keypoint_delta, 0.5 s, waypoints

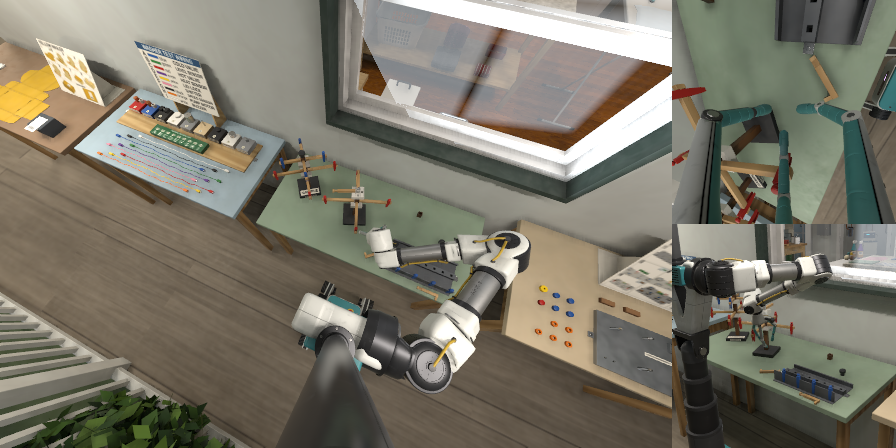R 174 1035 365, 6 93 38, -74 29 -61, 44, tips 0 -28 200, 25 14 199, -25 14 200. Base. Camera 1179, 0 92 38, 100 0 0

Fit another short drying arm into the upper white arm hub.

R505572500453538433546498374i500500500m500500500 B500500500
